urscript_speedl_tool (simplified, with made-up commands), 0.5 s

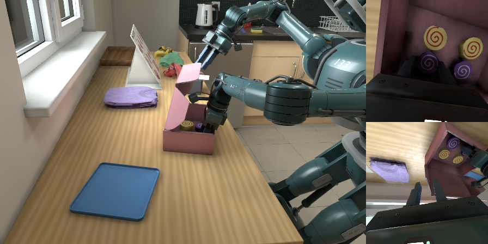R 80 267 1056, -56 81 -18, 47 12 -88, 30. L 81 468 849, -31 95 4, 9 -2 100, 58. Base. Camera 488, 2 43 90, 100 -4 0

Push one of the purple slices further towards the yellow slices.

right: speedl(in_tool([0.000, 0.000, 0.000, 0.00, 0.00, 0.00]), a=5)
right: rq_move(185)
left: speedl(in_tool([0.001, 0.000, -0.001, 0.00, 0.00, 0.00]), a=5)
left: rq_move(147)
set_base([0.000, 0.000, 0.000])
